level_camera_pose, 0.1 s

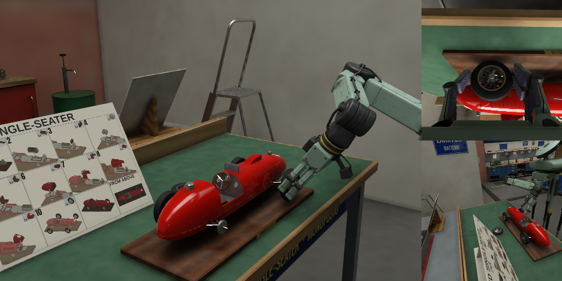R 215 444 1062, -46 82 35, -60 1 -80, 83. Base. Camera 508, 0 29 96, 100 1 0
R554611515454582535440501420083 B500500500

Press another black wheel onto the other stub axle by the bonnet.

R555611515454582535440500420072
